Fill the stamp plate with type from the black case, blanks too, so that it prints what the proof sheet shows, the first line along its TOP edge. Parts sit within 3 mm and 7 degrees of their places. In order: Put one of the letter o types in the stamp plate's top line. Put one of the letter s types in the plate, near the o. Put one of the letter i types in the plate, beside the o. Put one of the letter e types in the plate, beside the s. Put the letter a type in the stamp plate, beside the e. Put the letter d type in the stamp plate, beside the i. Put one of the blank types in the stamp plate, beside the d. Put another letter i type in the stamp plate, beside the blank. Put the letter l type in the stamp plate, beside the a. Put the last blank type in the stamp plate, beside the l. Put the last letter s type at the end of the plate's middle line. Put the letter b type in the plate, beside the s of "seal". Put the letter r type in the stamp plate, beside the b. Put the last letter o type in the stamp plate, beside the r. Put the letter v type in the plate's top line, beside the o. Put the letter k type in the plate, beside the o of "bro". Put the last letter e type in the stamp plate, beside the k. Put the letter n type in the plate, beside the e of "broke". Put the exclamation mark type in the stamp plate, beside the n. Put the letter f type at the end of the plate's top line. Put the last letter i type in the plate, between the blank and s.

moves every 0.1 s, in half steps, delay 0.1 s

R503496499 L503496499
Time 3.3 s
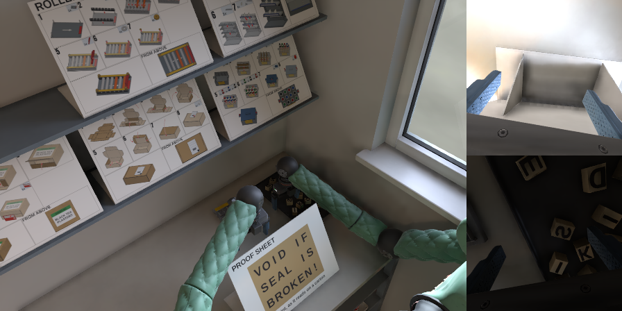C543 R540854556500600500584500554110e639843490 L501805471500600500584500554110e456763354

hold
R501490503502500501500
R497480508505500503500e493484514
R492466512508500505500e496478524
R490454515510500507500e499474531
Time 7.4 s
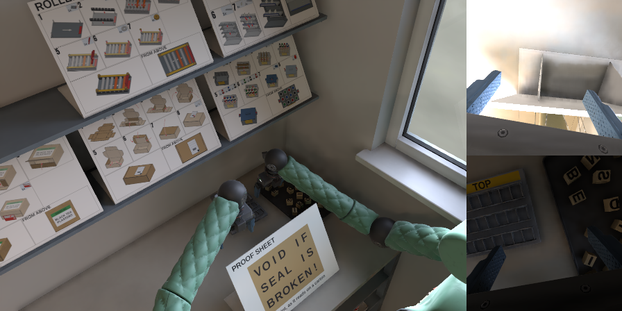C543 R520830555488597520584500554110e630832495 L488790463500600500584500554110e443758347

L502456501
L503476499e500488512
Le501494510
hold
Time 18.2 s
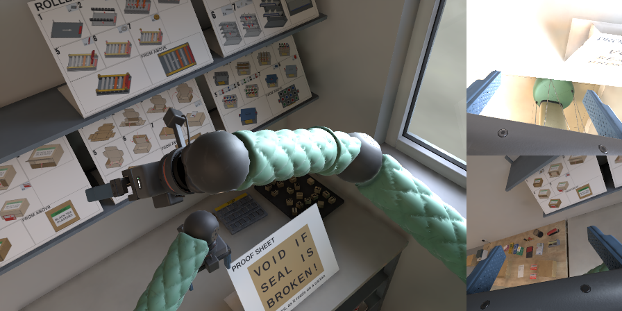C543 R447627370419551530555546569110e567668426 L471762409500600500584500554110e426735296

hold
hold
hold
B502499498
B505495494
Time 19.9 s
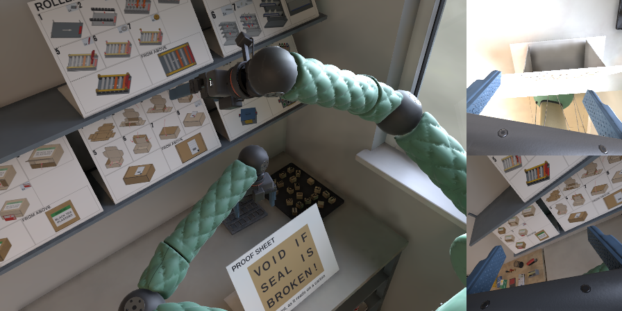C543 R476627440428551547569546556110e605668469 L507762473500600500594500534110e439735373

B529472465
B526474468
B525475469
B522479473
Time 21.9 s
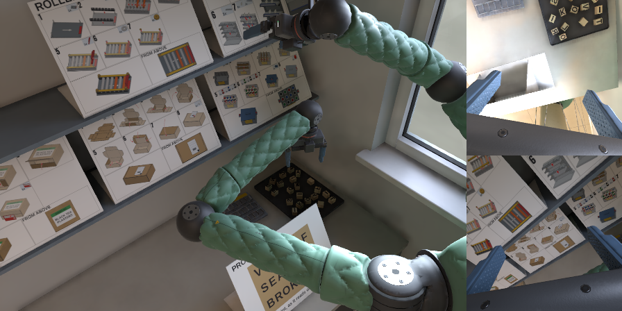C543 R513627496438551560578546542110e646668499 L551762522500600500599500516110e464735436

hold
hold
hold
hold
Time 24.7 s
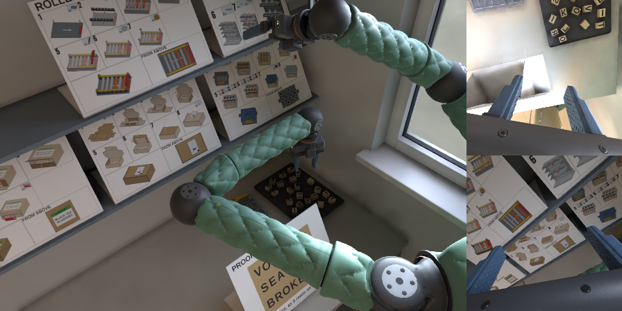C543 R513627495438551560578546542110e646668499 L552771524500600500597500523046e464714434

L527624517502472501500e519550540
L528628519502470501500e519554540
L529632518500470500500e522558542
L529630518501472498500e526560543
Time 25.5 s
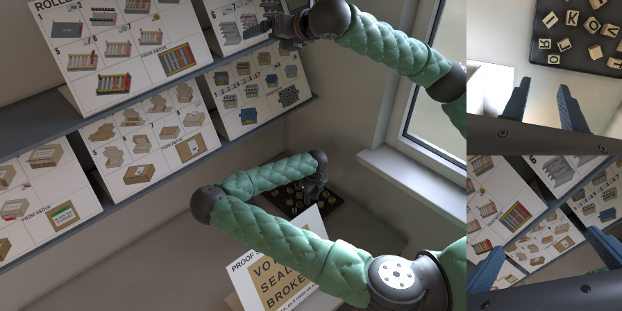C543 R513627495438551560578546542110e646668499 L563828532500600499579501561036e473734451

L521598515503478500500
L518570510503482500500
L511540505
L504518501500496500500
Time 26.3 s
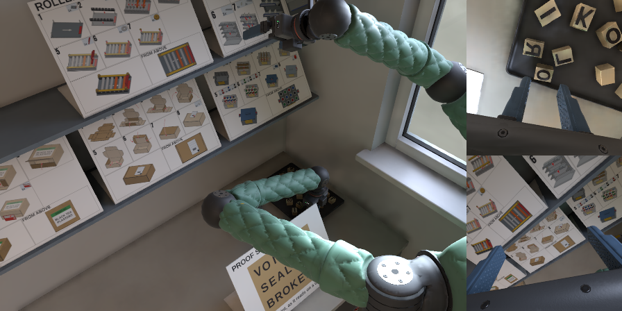C543 R513627495438551560578546542110e645668499 L567849535500600500569500573036e480747457

hold
L504496498
L506496499
hold
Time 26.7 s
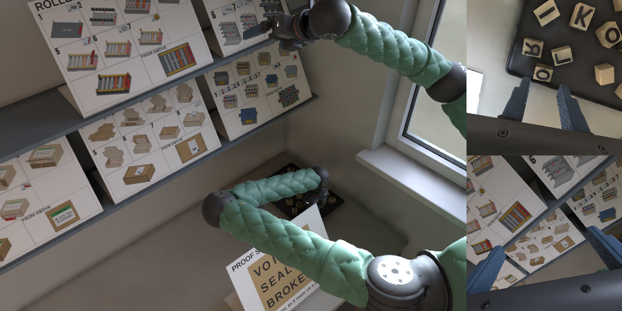C543 R513627496438551560578546542110e645668499 L567849536500600500569500573036e480747458

hold
hold
L498502499
L494510501
L493516500
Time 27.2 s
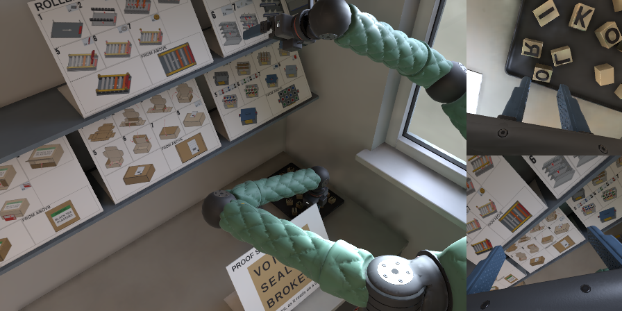C543 R513627496438551560578546542110e645668499 L567849536500600500569500573036e480748458

L494522498
L497528498e510516507
L500530500e512514511
L503522500
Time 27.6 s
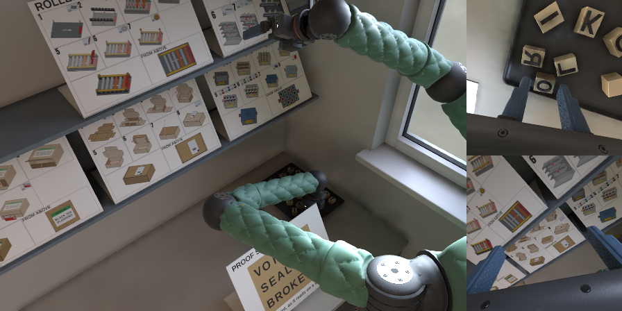C543 R513627496438551560578546542110e645668499 L566855536500600499569500573036e480750458

L502514497502498501464
L501504498
L501498498500500500500
hold
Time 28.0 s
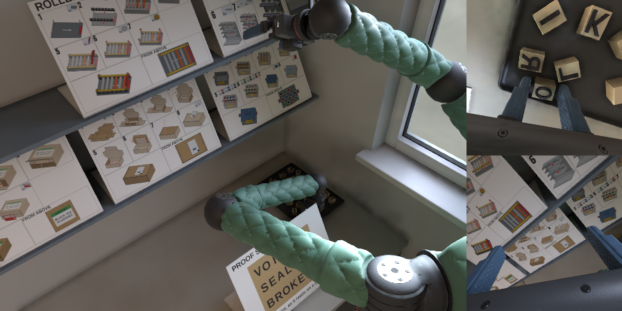C543 R513627496438551560578546542110e645668499 L566859536500600500568500573036e481751458

hold
L502498497
hold
hold
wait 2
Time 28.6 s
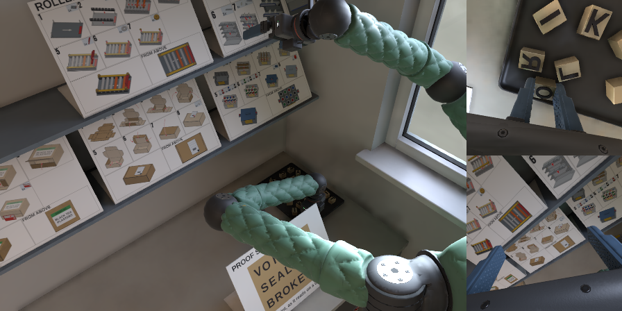C543 R513627496438551560578546542110e645668499 L566858536500600500568500573025e481751458

L501488498
L501476498
L503460500
L500450500500502500500
L489446505500510500500
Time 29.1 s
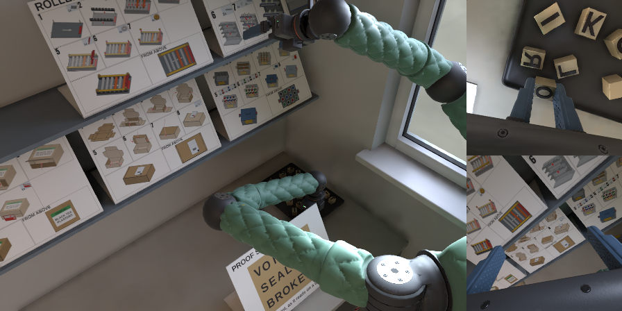C543 R513628496438551560578546542110e645668499 L566854536500600500568500573025e480750457

L473448511500522500500
L447456519500540500500e486472488
L421468530500556500500e484474484
L403482537500568500500e484482481
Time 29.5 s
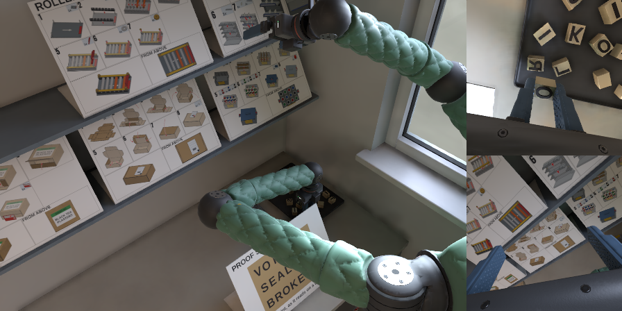C543 R513627495438551560578546542110e645668499 L559844539500600500580500560025e477744454

L394492541499576502500
L391496544500580503500
L391496544502580501500
L390498543502582501500e498504496
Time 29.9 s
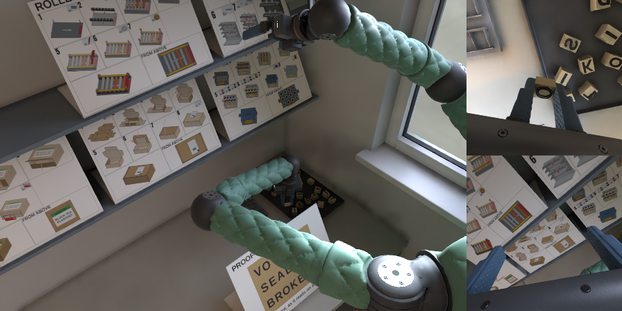C543 R513628496438551560578546542110e646668499 L537842548500600500599500511025e472740449

L393500542502582501500e504504505
L391504544502580501500e510510514
L389510544502580501500e513518519
L399512540500574503500
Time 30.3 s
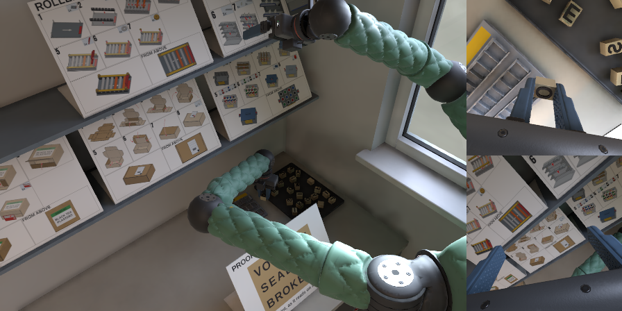C543 R513627496438551560578546542110e646668499 L513843558500600500588500453025e471739447

L421514530500560503500
L447512519502542501500
L472508509502526501500
L491500503
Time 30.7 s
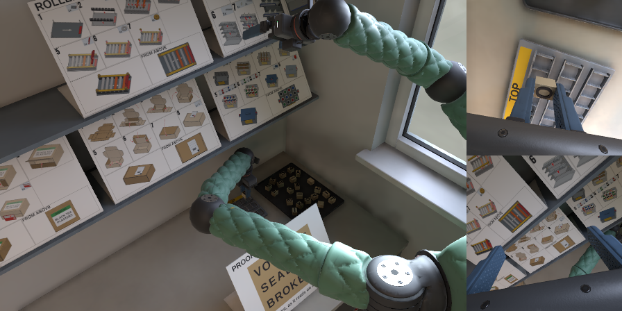C543 R513628496438551560578546542110e646668499 L495847565500600500559500420025e472742449

L500498500500504500500
hold
hold
hold
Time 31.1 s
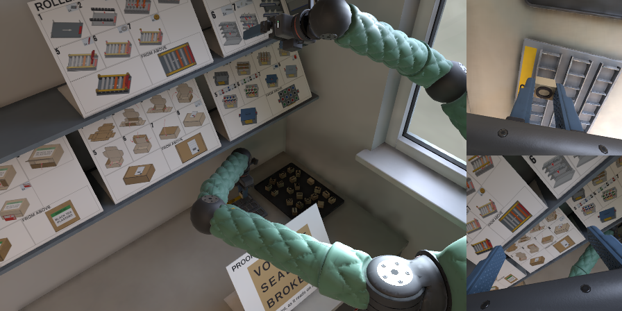C543 R513627495438551560578546542110e646668499 L493848566500600500555500416025e473743449

L503506495
L506518495500498500500
L505524496
L504522498
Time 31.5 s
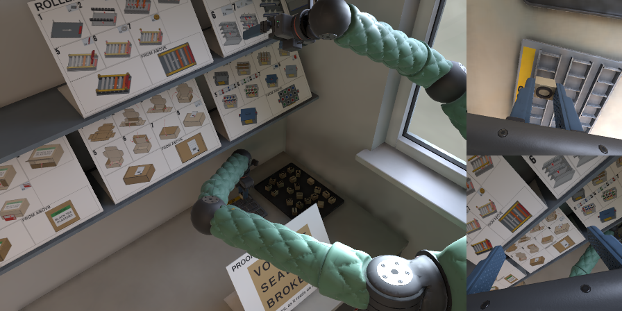C543 R513627496438551560578546542110e646668499 L493850565500600500555500417025e473744449

L501520498e520518524
L501516498
L501506498
L502504497499500502511
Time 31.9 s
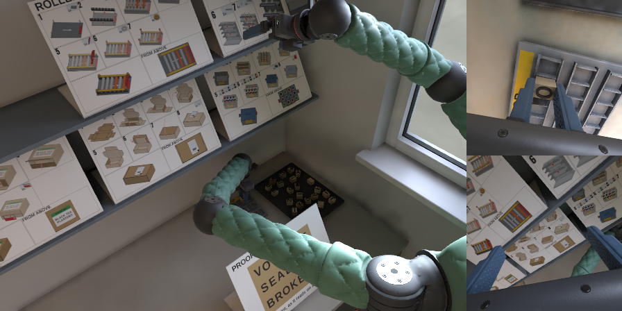C543 R513627496438551560578546542110e646668499 L493855565501600500556500417025e474746451

hold
hold
hold
hold
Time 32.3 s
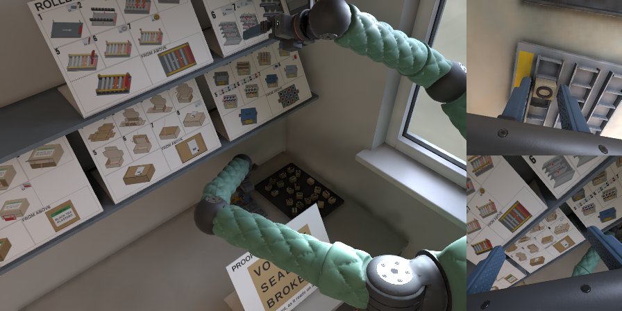C543 R513627496438551560578546542110e646668499 L493856565500600499556500417036e475746451

hold
hold
L504488498
L504478498
L507464497502498501500
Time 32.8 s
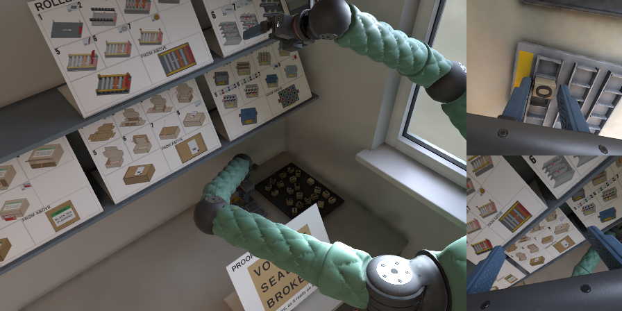C543 R513627496438551560578546542110e646668499 L494855565500600499556500417036e474746451

L512454496502492501500
L531450497500482500500
L555450494500470500500
L582460494500454500500e516490523
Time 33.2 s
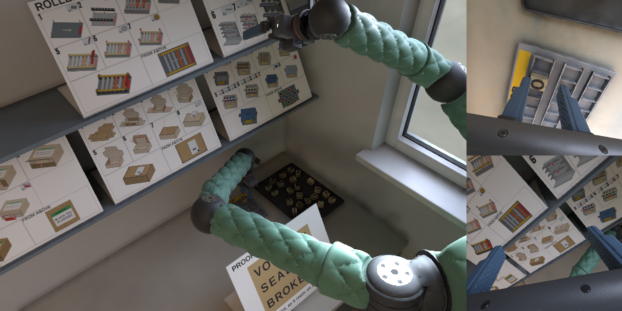C543 R513627495438551560578546542110e646668499 L498847565500600500563500423036e473743449

L601472492500442500500e524494536
L615490492500436500500e530506541
L618504492500434500500e533516540
L618514492501434498500e538524546
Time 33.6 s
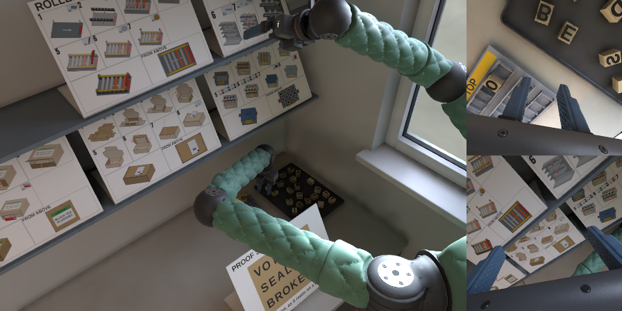C543 R513627496438551560578546542110e646668499 L520843564499600500590501456036e475740453

L609520491500438497500e540528545
L592524491498448499500e539528542
L569524492500460500500e535528537
L543518494500476500500
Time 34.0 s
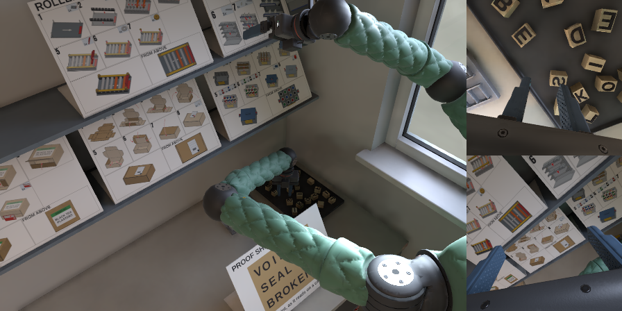C543 R513627496438551560578546542110e645668499 L541848562500600500600500497036e481742460

L519508497500490500500
L507502497
hold
hold
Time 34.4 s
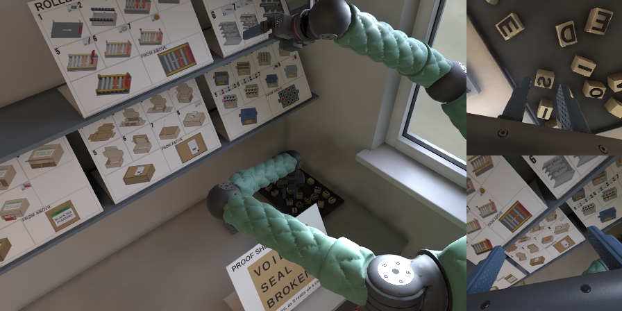C543 R513627496438551560578546542110e645668499 L545850562500600500600500504036e483744463

hold
L504510498500498500500
L505522496
L503530495
L502526497
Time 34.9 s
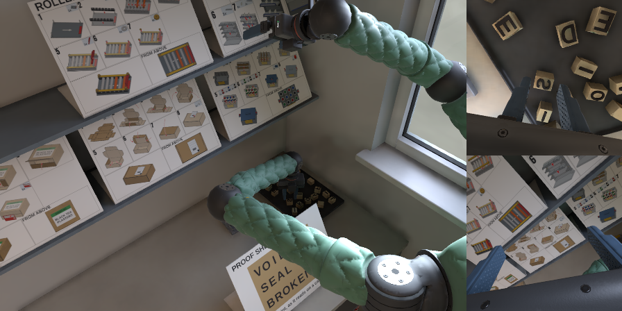C543 R513627496438551560578546542110e646668499 L545853562500600500600500505036e484746463

L501520498
L503510500502498501464
L504504498
L502498497500500500500
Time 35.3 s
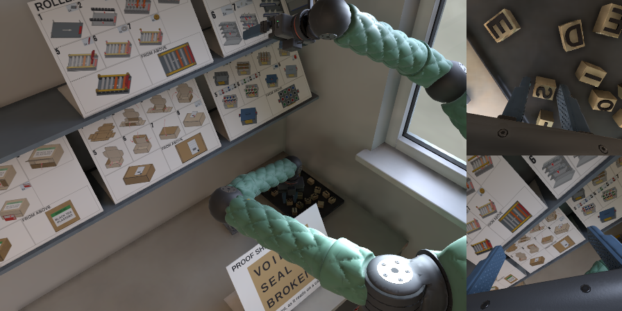C543 R513628496438551560578546542110e645668499 L545858562500600500600500506036e485749463

hold
hold
hold
L504488498
L504476498e508494510
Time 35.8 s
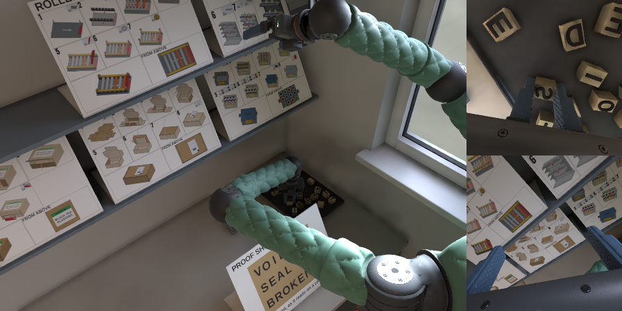C543 R513627496438551560578546542110e645668499 L545858562500600500600500506025e485749463

L501460498
L497448498500502500500
L485442497500514500500
L465446495500528500500
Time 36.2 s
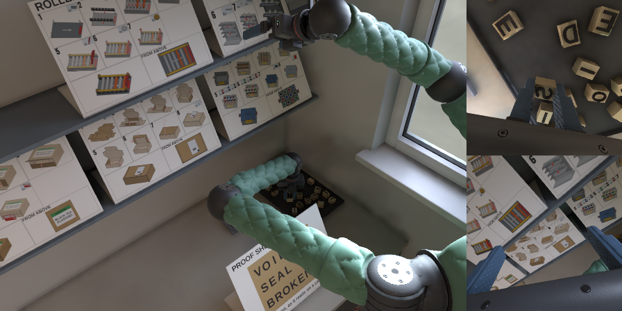C543 R513627496438551560578546542110e645668499 L544852562500600500600500505025e483745462

L432460492500552500500e479484478
L406476488500572500500e473488469
L390494487500584500500e474502467
L389504488499586502500e478510468
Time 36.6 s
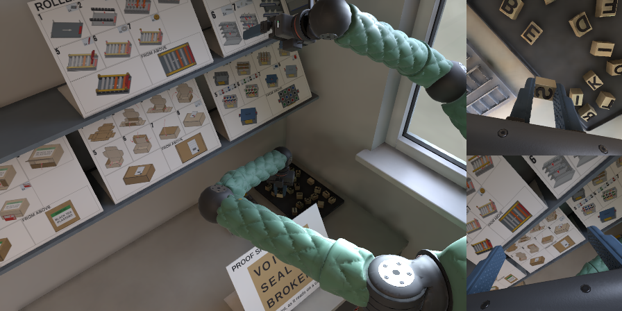C543 R513627495438551560578546542110e645668499 L534844561500600500597500477025e477740455

L400510489499578502500e486512478
L416512491502566501500e490512483
L446510494502544501500
L473504496500522503500
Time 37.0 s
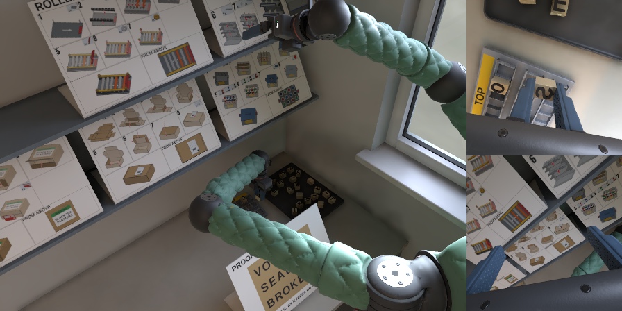C543 R513628496438551560578546542110e646668499 L509846558500600500564500423025e471740447

L492502497499510502500
hold
hold
hold
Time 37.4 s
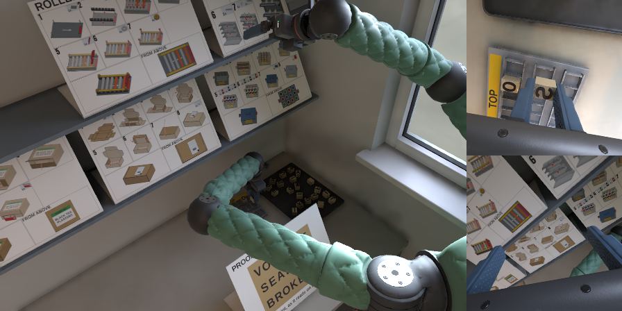C543 R513627496438551560578546542110e646668499 L505848558500600500555500417025e471741447

L501508498
L501520498
L501526498
L503524500
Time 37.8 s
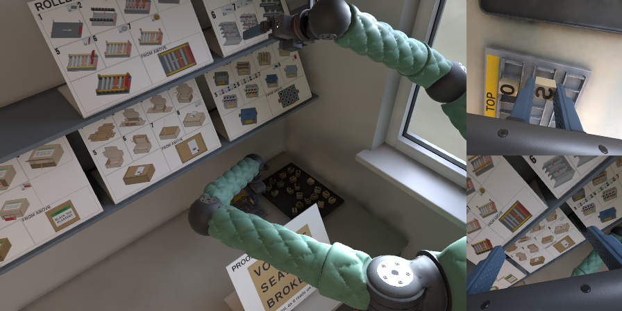C543 R513627495438551560578546542110e646668499 L505851558500600500555500417025e471742447

L503520500
L504514498
L502508497
L502504497500500500511
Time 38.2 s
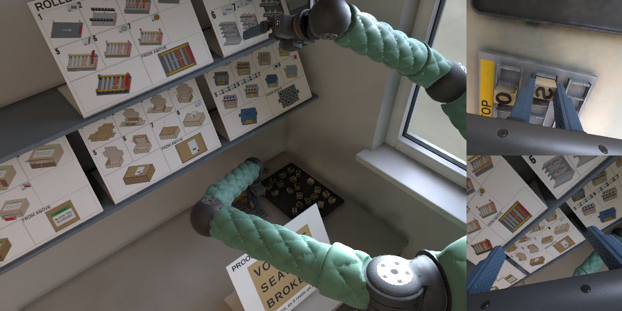C543 R513627496438551560578546542110e646668499 L505856558500600500555500417025e472745448

hold
hold
hold
L501496498
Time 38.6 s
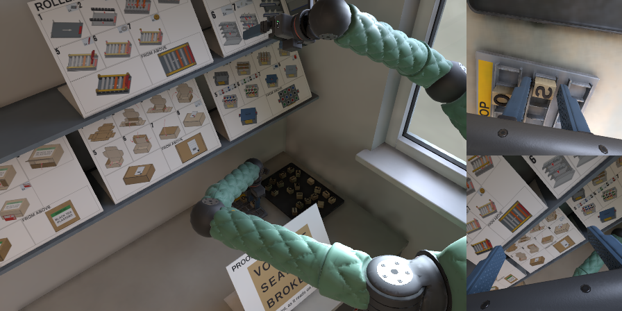C543 R513627496438551560578546542110e646668499 L505856558500600500555500417036e472745448

hold
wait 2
L504486498
L504476498
L507464497502502501500e504492508
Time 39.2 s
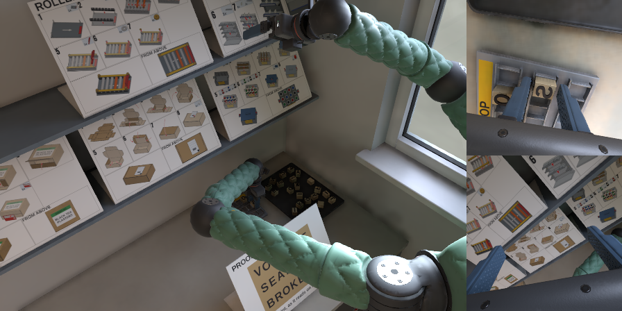C543 R513627496438551560578546542110e646668499 L505856558500600500555500417036e472745448

L516456494502506501500e505486511
L538450490500514500500
L562454485500522500500
L592468476500534500500
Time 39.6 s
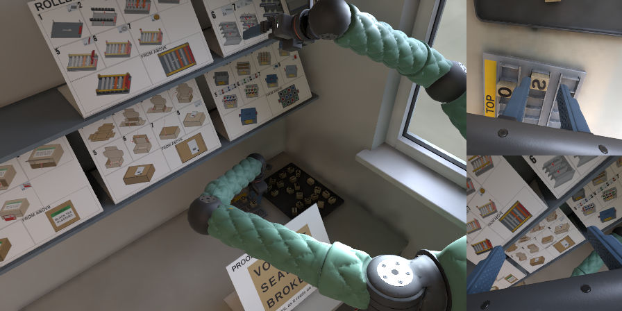C543 R513627495438551560578546542110e646668499 L509848558500600500551500414036e471740447

L615484471500544500500e522504532
L628502470500548500500e531510543
L625516470498548499500e534516546
L602522473497540500500e534518543
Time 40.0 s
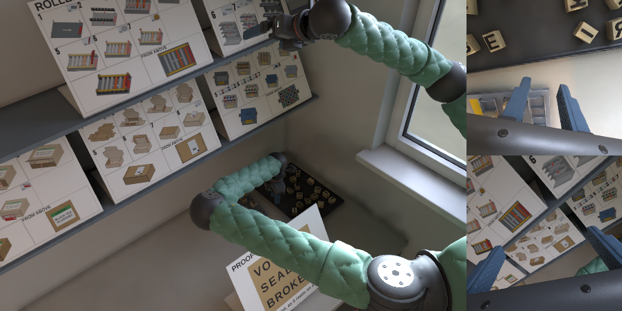C543 R513627496438551560578546542110e646668499 L531844552500600501523501403036e473739451

L578522479500530500500
L548516487500518500500
L526512491500508500500
hold
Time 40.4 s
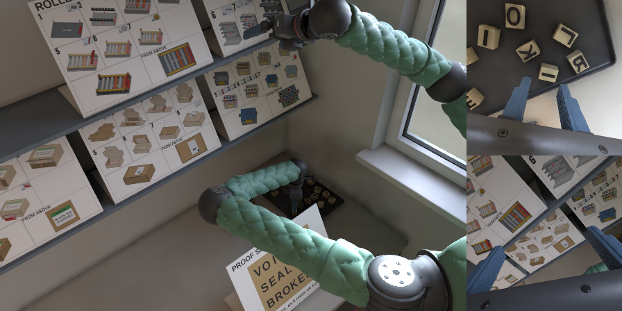C543 R513627496438551560578546542110e645668499 L548850548500600500500500400036e478742456

hold
hold
L504498498
hold
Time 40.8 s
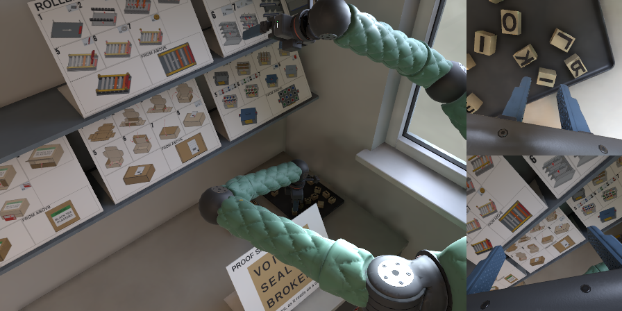C543 R513627495438551560578546542110e645668499 L549850548500600500499500400036e478742457

hold
L501510496
L503522492
L503528492
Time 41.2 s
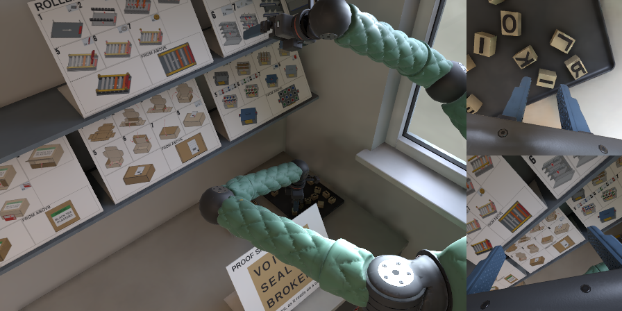C543 R513627496438551560578546542110e646668499 L549851548500600500499500400036e479743457

L502526497
L503522500
L504512498500498500464
hold
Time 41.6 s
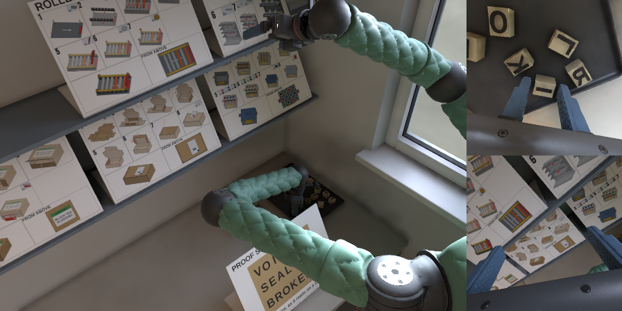C543 R513627496438551560578546542110e646668499 L549858547500600500499500400036e480746458

hold
hold
hold
hold
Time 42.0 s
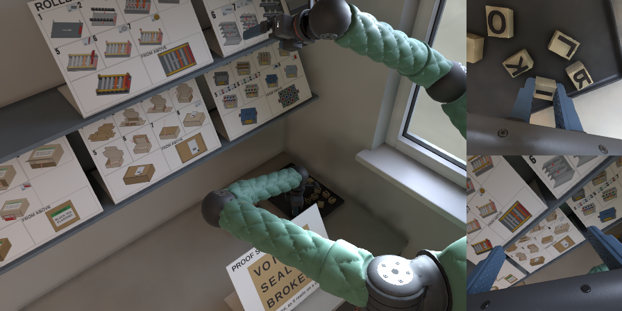C543 R513627495438551560578546542110e646668499 L549858547500600500500500400025e480746458

L503488500
L503476500
L501460498e499484502
L500450497
L487444501500496500500
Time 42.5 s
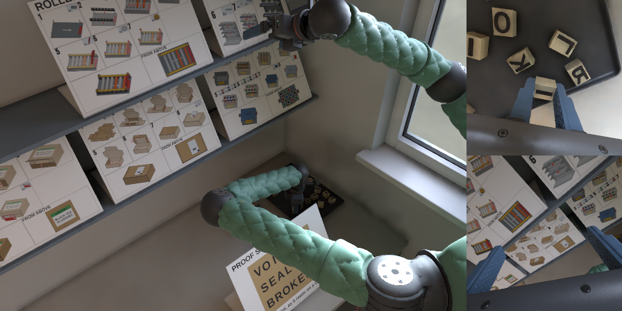C543 R513628496438551560578546542110e646668499 L549854547500600500500500400025e479744457

L471448504500490500500
L444456510500484500500
L420468517500478500500e487494484
L398484524500472500500e487498481
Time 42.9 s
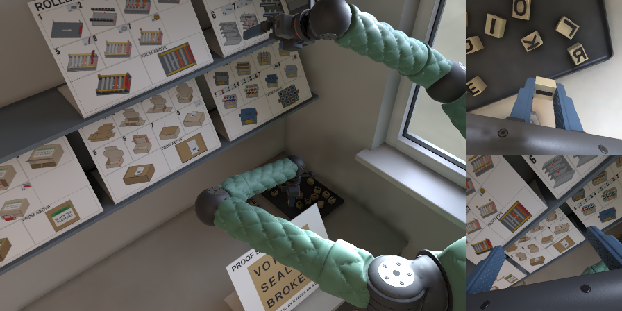C543 R513627495438551560578546542110e645668499 L542844549500600500507500400025e475740453

L384492526500468500500e488506482
L376500528500466500500e490510483
L376502528502464501500e496512492
L384506527500466503500e503516502
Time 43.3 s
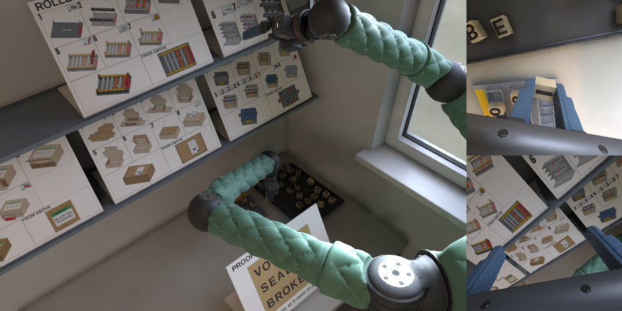C543 R513628496438551560578546542110e646668499 L518843555501600500529500404025e471738447

L390510526500468503500e507520505
L410512520502474501500e511524515
L431512515502482501500
L463508508500490500500
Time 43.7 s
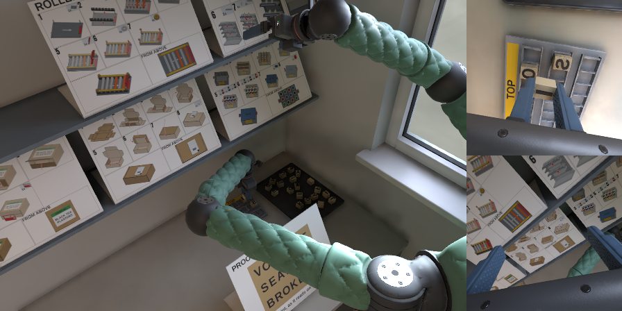C543 R513628496438551560578546542110e646668499 L494846560500600500551500414025e470740445

L482506502500494500500
hold
hold
L504496498
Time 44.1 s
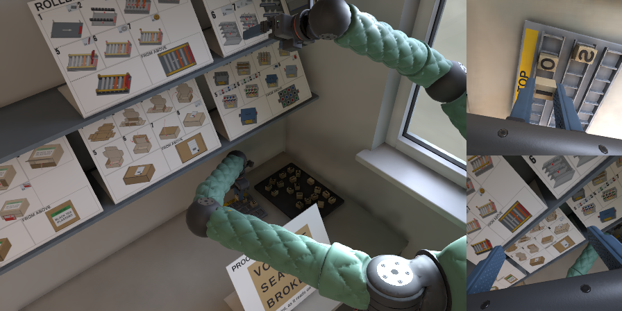C543 R513627496438551560578546542110e646668499 L488848562500600500555500417025e470742445

hold
L503498500
L503508500
L503518500
